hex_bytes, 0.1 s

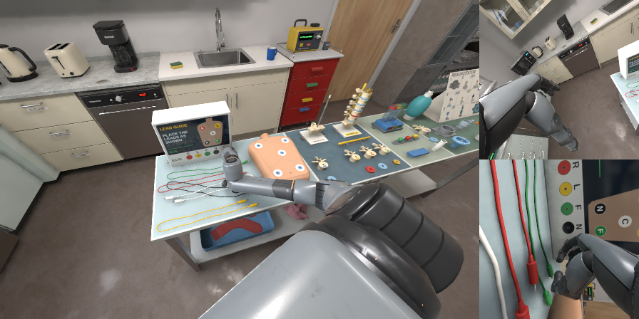R -26 633 592, 42 70 57, -68 -17 71, 8, tips 17 29 108, 25 63 109, 6 44 75, -13 40 67. L -514 63 130, 0 100 0, 58 0 -81, 96, tips 17 13 122, 29 -106 123, 6 -107 125, -18 -107 121. Base. Head -36 47. Camera 662, 0 74 68, 100 0 0

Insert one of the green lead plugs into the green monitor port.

80A80083B8677D584BE9280080080080380C802800800800800800800800800800800800800000800800800800800800800800800800800800800800800800800
